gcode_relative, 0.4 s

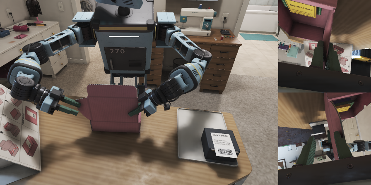R 618 -169 169, -4 85 -52, -100 -5 0, 38. L 597 61 131, -5 -76 -65, 100 -6 0, 7. Base. Camera 1177 97 669, -80 -1 -59, -1 100 1

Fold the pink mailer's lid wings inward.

T1 G91 G1 X-21.6 Y21.3 Z-0.5 A-0.1 B0.0 C-0.2 S61.7
T2 G91 G1 X0.0 Y0.0 Z0.0 A0.0 B0.0 C0.0 S0.0
